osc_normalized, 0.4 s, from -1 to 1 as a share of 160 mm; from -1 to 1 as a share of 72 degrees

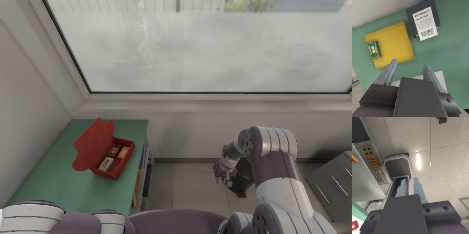R 314 -226 138, -12 2 -99, 1 -100 -2, 20. L 11 667 212, -2 29 -96, 90 -42 -15, 72. Base. Camera 23 2 871, 72 0 -69, 1 -100 0

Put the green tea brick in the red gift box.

[-0.002, 0.001, 0.001, 0.000, 0.000, 0.000, 0.57, -0.569, 0.245, -0.278, 0.031, -0.003, 0.121, -0.52, 0.000, 0.000, 0.000]
